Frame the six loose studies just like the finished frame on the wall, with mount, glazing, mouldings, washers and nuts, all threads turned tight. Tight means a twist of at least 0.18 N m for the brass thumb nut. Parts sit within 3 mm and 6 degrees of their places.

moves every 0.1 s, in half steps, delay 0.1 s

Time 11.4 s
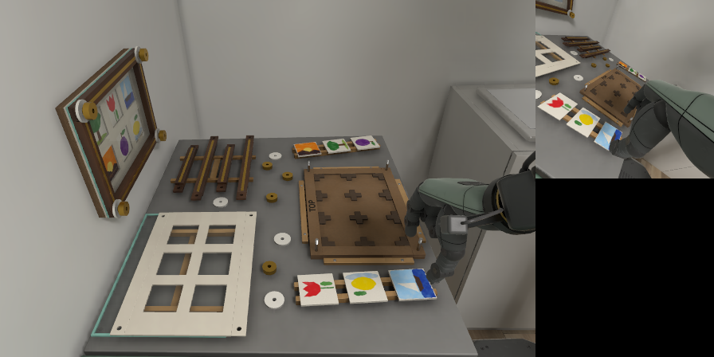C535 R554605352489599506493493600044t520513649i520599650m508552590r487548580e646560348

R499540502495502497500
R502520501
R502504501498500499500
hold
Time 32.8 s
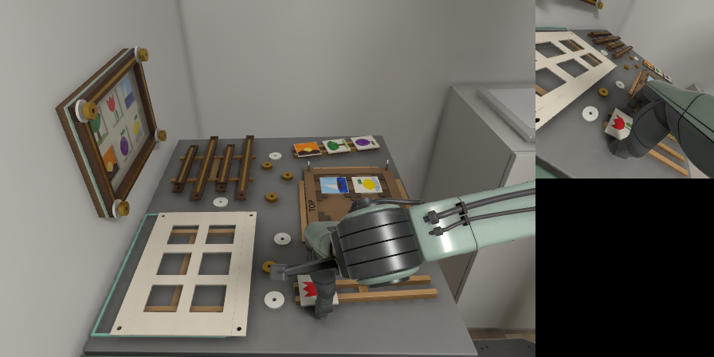C535 R514622351493600503497497600044t519513649i519599650m508553589r486548580e607554338

hold
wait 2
Rt500503500i500496500
Rt500504500i500495500
Rt500504500i500495500
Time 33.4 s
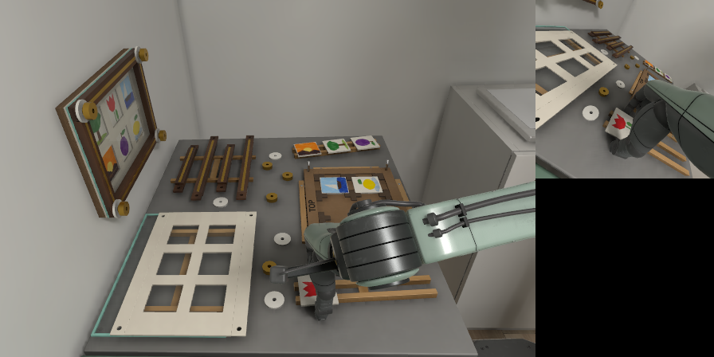C535 R514623351493600503497497600043t519513649i519598650m508553589r486548580e607554338

Rt500504500i500495500
Rt500504500i500495500
Rt500501500i500499500
Rt501505499i501496499m500500498r500500498
Rm500500496r500500496
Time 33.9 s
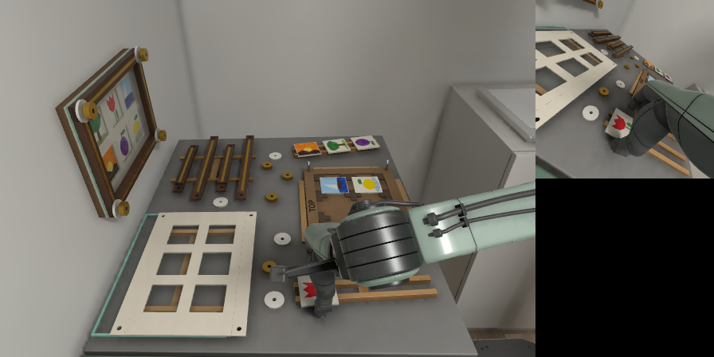C535 R514623351493600503497497600037t519517649i519593650m508553589r486548580e607554338

Rt501505499i501494499
Ri500494500m500500496r500500496
Rt500505500m500500496r500500497
Ri500495500m500500496r500500497
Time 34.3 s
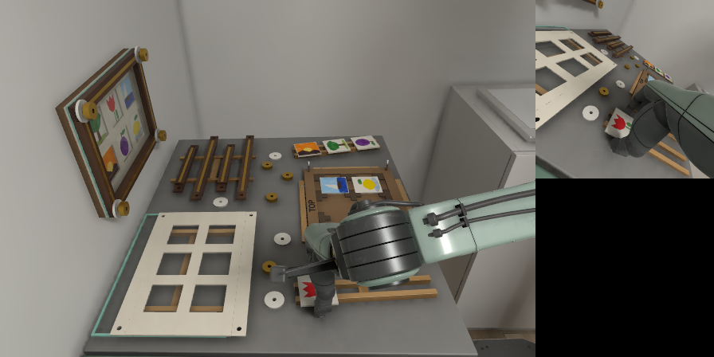C535 R514623351493600503497497600036t520517648i519593650m508553584r486549575e607554338

Rm500500497r500501497
R500494500
R502482501
R504466512499500497500
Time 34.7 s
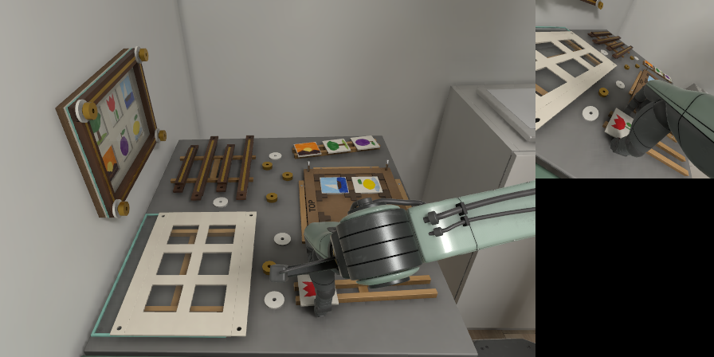C535 R514622351493600503497497600036t519517649i519592650m508553581r486550572e607554338

R508448532498500492500
R512444554500502486500
R518456577502504479500
R524474593502504475500
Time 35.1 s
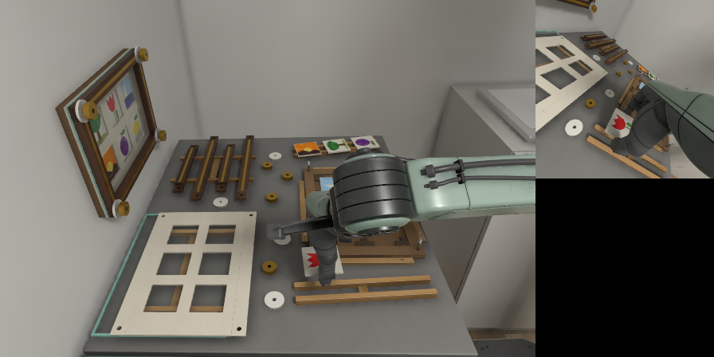C535 R517611360501600502498498600036t519517649i519592650m508553581r486550571e607554340

R526488602502504472500
R526498604502504472500
R527502607502504472500
R526508604502504472500
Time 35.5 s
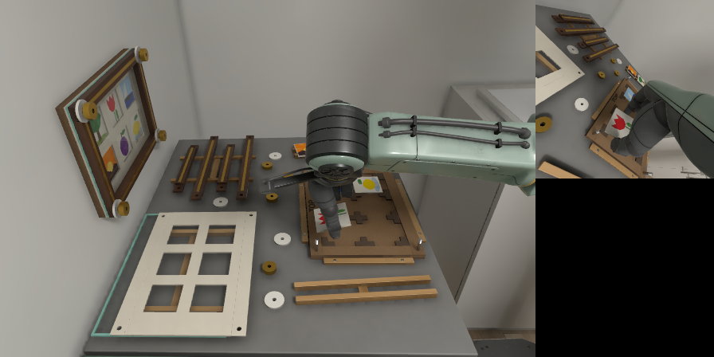C535 R523609380519598502500498600036t519517649i519592650m508553581r486550571e603553346

R525516599502504472500
R521522584503504478500
R516524559503502485500
R509518533503500492500
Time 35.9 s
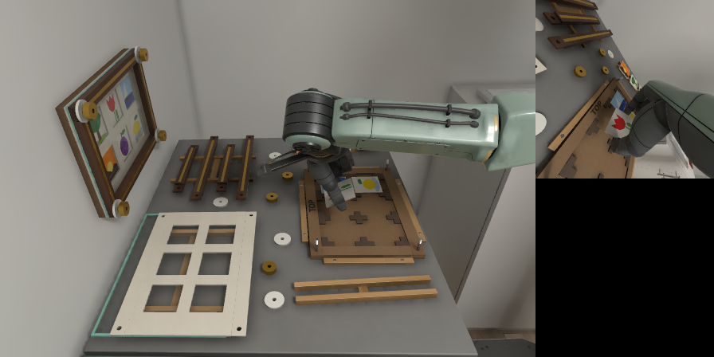C535 R530612403539592501503498600036t519517649i519593650m508553581r486550571e595549354

R502508511501500498500
R500502500
hold
hold
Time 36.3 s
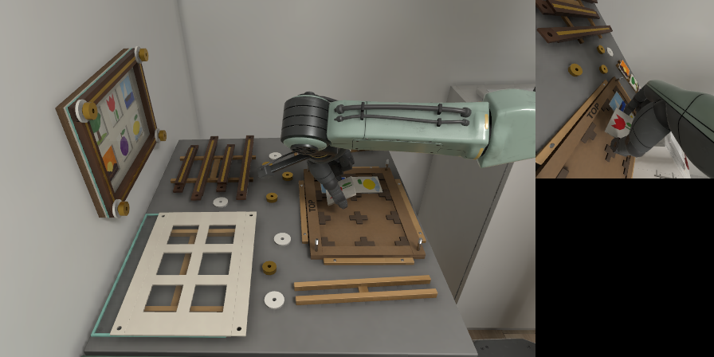C535 R531614406541591501503498600036t519517649i519593650m508553581r486550571e594548356

R497510498
R495518497501500503500
R494524498
R494526498501500503500
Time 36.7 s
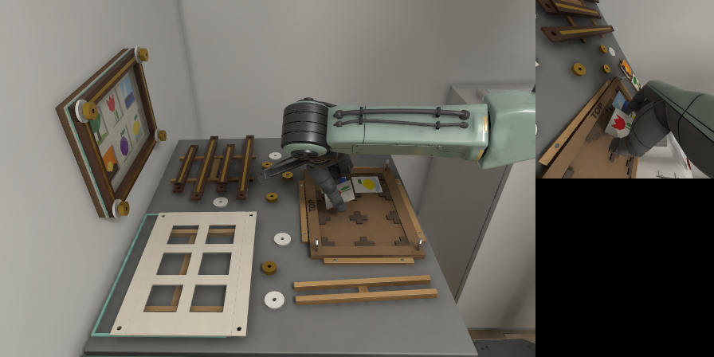C535 R530617405540592501503497600036t519517649i519593650m508553581r486550571e593548355

R494516498
R496506499
R497502501
hold
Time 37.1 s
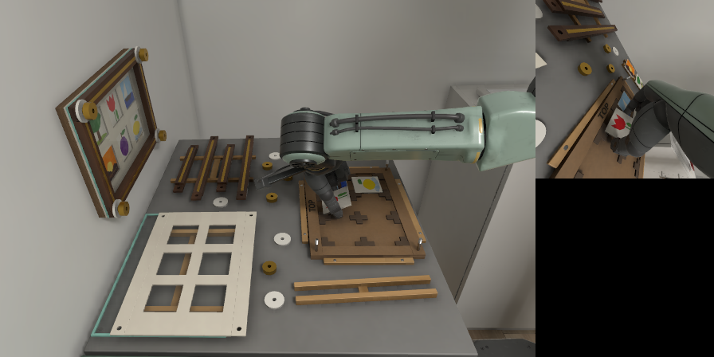C535 R529620405539592502503497600036t519517649i519593650m508553581r486550571e592547356

hold
Rt499504500i501496500
Rt500501500i500499500
Rt500499500i500501500
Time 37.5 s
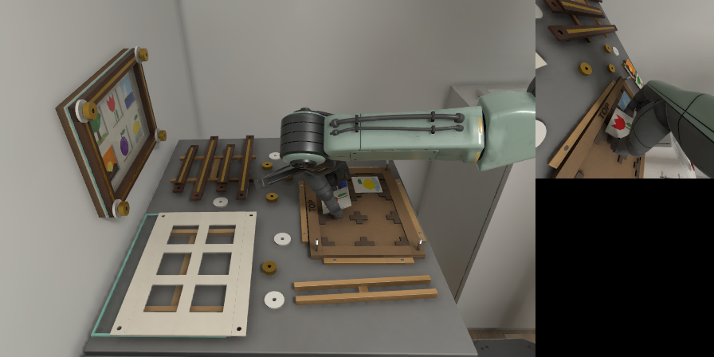C535 R529620405539592502503497600037t519517649i519593650m508553581r486550571e592547356

hold
Rt500499500i500501500
Rt500499500i500501500
Rt500497500i500503500
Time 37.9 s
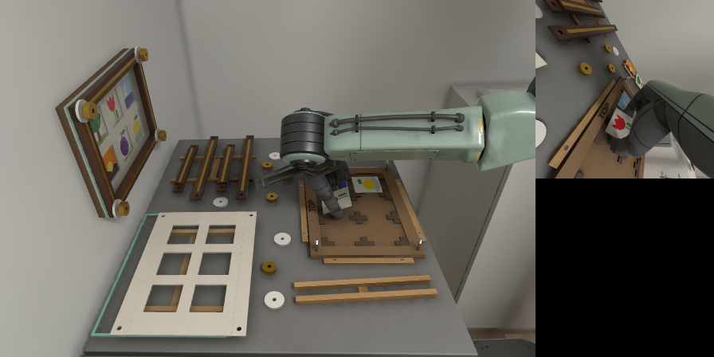C535 R529620405539592502503497600039t519516649i519594650m508553581r486550571e592547356

Rt500496500i500504500
Rt500498500i500504500m500500504r500499504
Rm500499506r500499506
Rm500500507r500499506
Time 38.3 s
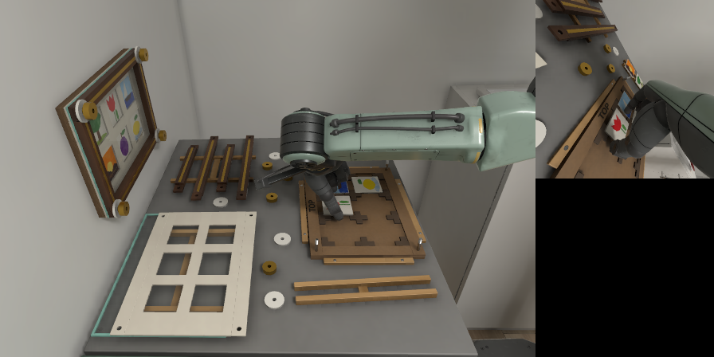C535 R529620405539592502503497600044t519513649i519599650m508553583r486549574e592547356

Rr500500504
Rm500500503
hold
Rm500500501r500500501
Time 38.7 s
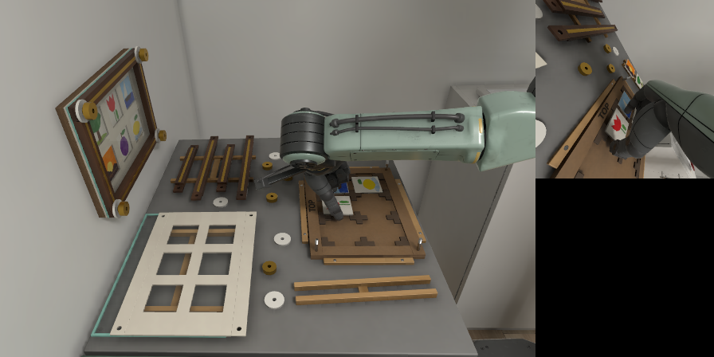C535 R529620405539592502503497600044t519513649i519599650m508552589r486549579e592547356

hold
hold
R500488500
R502476504
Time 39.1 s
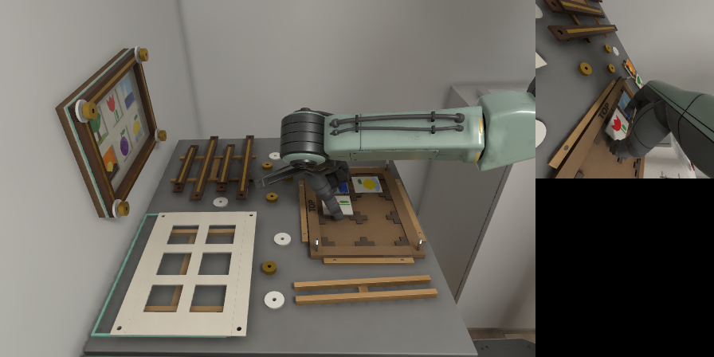C535 R529620405539592502503497600044t519513649i519599650m508552590r486548580e592547356

R508466520501498503500
R521460541501498506500
R535468567499496509500
R545482588498492513500
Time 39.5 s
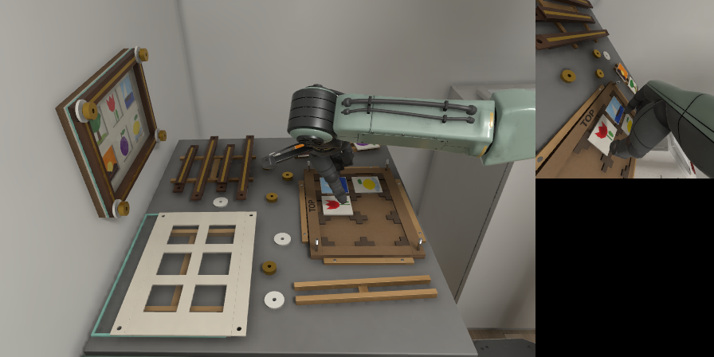C535 R532612411536593502502497600044t519513649i519599650m508552590r486548580e596550356

R551492597500492514500
R551498599502492516500
R550500598502492516500
R548500600500492514500
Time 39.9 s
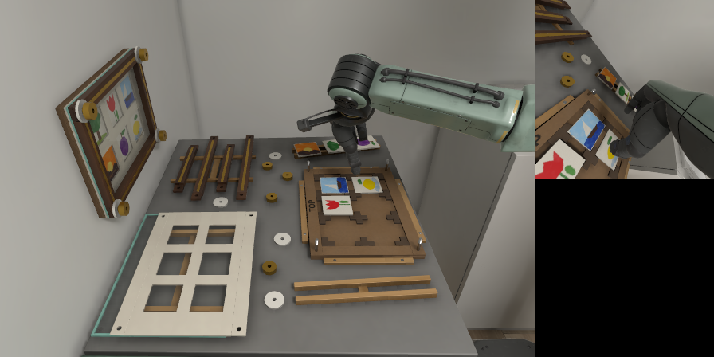C535 R543610433525597503496498600044t519513649i519599650m508552590r486548580e609554360

R550498601500492514500
R550502601502492516500
R548510597502492516500
R545516591500494514500
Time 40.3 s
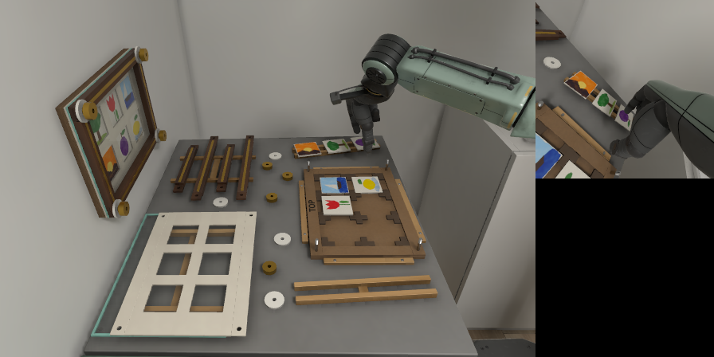C535 R554611455514599504490498599044t519513649i519599650m508552590r486548580e616555365

R534518568499494512500
R521518543
R510512521502498504500
hold
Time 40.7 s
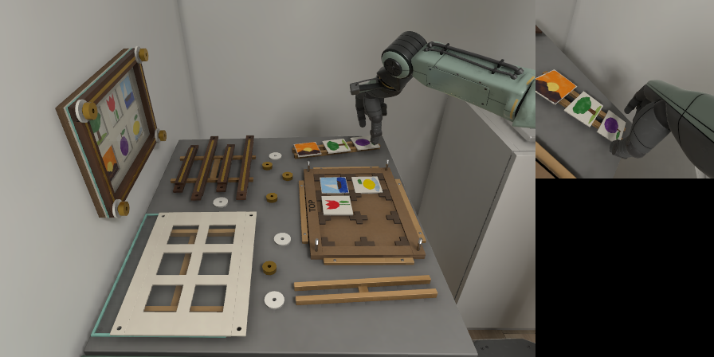C535 R560614468508600503487498599044t519513649i519599650m508552590r486548580e619555370

hold
hold
R498510499
R496520499
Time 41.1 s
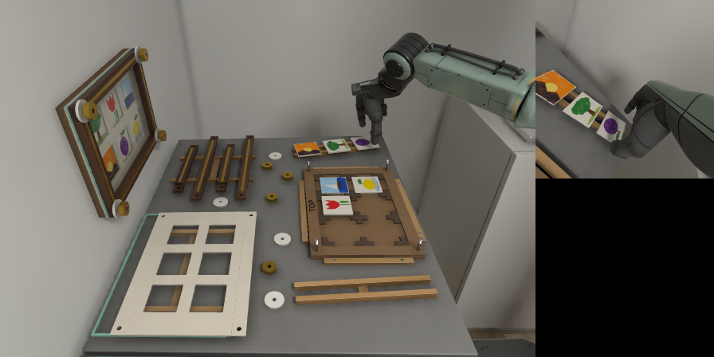C535 R560614468506600504486497599044t519513649i519599650m508552590r486548580e619555370

R494528498
R493532496
R495526497
R497514501
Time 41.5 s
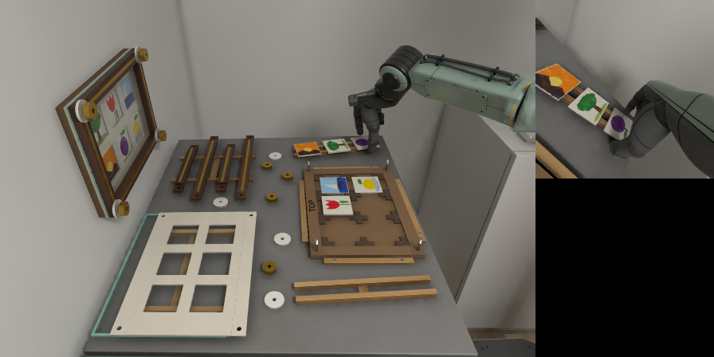C535 R559621468507600504486497599044t519513649i519599650m508552590r486548580e619554371

R499506502
hold
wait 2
Rt500504500i500496500
Rt500505500i500495500
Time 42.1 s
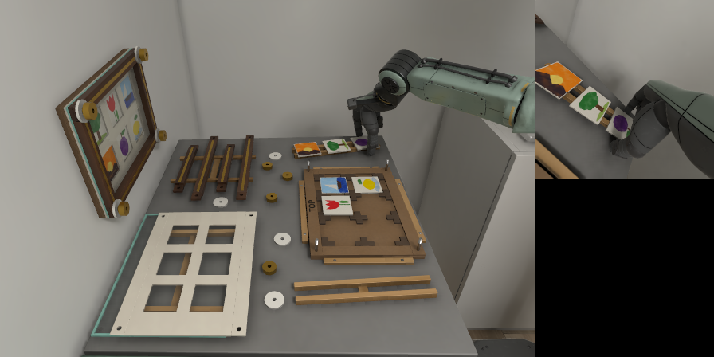C535 R559622468506600504486497599044t519513649i519599650m508552590r486548580e618554371

Rt500505500i500495500
Rt500504500i500495500
Rt500499500i500499500
Rt501503500i501497500m500500499r500500499
Rt501505499i501495499m500500496r500500496
Rt500506499
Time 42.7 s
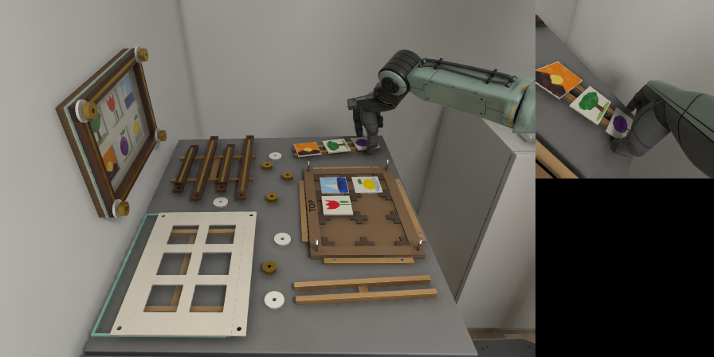C535 R559622468506600504486497599037t519517649i519594650m508552589r486548580e618554371

Ri500495500m500500496r500500496
Rm500500496r500500497
Rm500500496r500501497
Rm500500497r500501497
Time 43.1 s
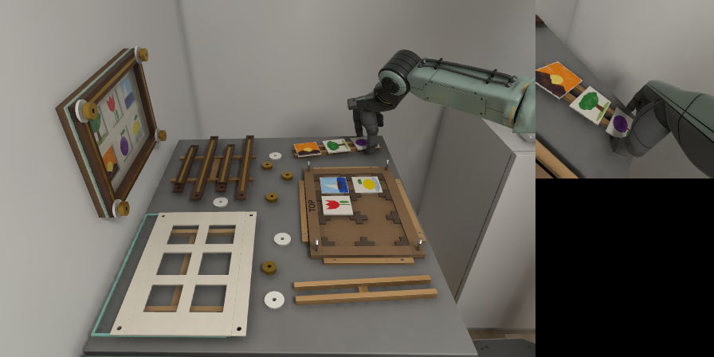C535 R559622468506600504486497599036t519518648i519593650m508553585r486549575e618554371

hold
R501492498500498500500
R499482497
R498464492499490497500
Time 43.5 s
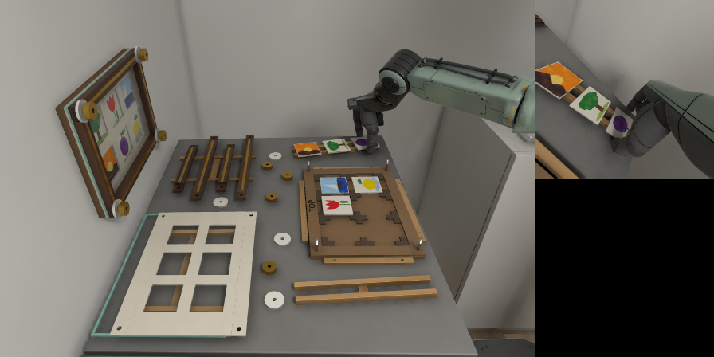C535 R559622468506600504486497599036t519518648i519593650m508553581r486550572e619554371

R496442481501474496500
R497440469502460494500
R497458457503448492500
R496478452504438491500
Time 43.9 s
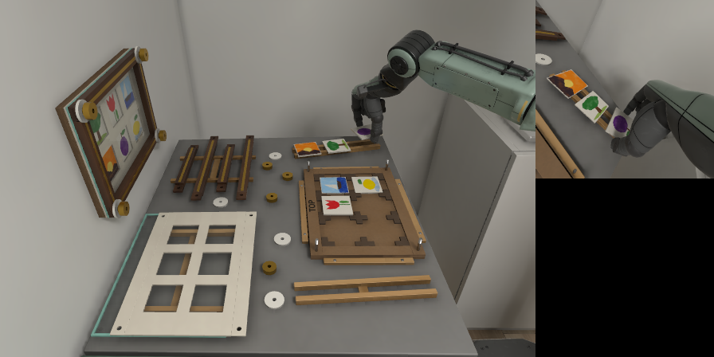C535 R558611464509599506468497595036t519518648i519593650m508553581r486550571e622556367

R495492451506436492500
R496500452506438492500
R496502452507438493500
R496502452506438494500
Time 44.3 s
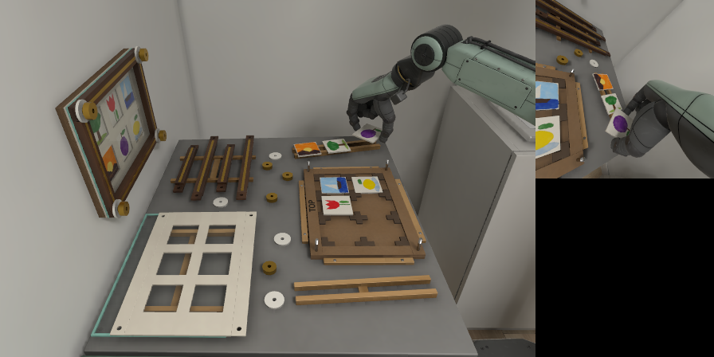C535 R557608454511598515428497569036t519518648i519593650m508553581r486550571e629558359

R498502453508440496500
R498502453508438498500
R497502450508436498500
R499502451508438498500
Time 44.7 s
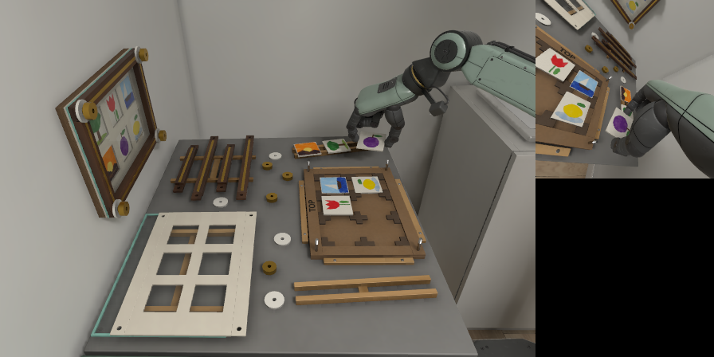C535 R556608443505596526404497528036t519518648i519593650m508553581r486550571e633559354

R499502451507436500500
R499502451507436500500
R500504454508436503500
R500504454507436504500
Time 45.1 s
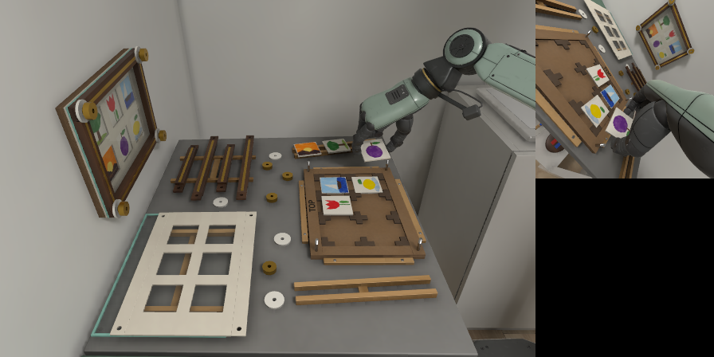C535 R555608433491594533402498480036t519518648i519593650m508553581r486550571e635560352

R500502454507436504500
R500502454507436504500
R501504455506436506500
R500504457504436508500
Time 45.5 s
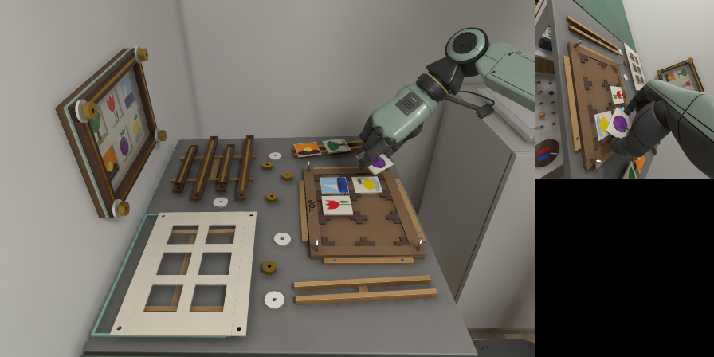C535 R554608422472591530423498436036t519518648i519593650m508553581r486550571e634559354

R500502457504436508500
R499506456502436508500
R497514457502438508500
R497522464500444507500
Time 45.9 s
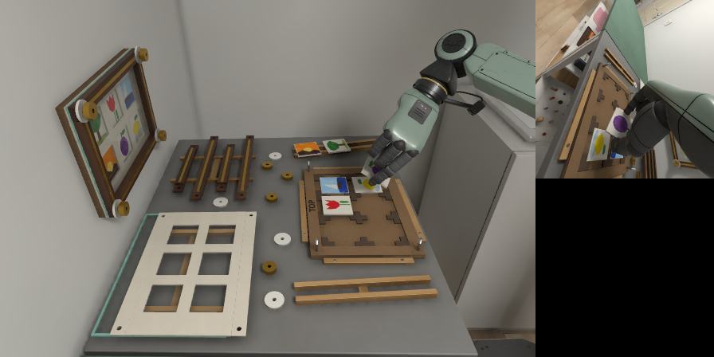C535 R553609412454587516463497407036t519518648i519593650m508553581r486550571e631559359

R498524474499458504500
R500520483499474502500
R501510491499488502500
hold
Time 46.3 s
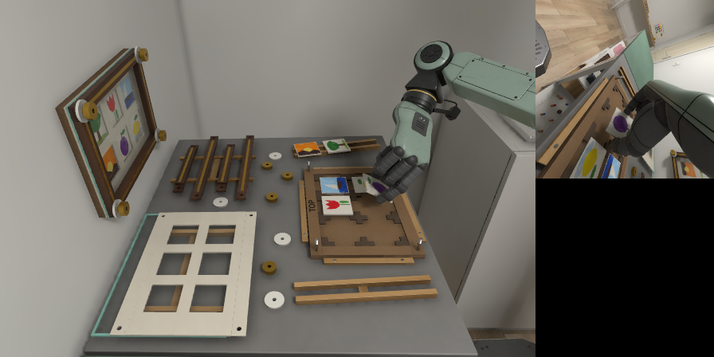C535 R552613405447585500495497400036t519518648i519593650m508553581r486550571e627557364

hold
hold
R499510502498500499500
R498520503
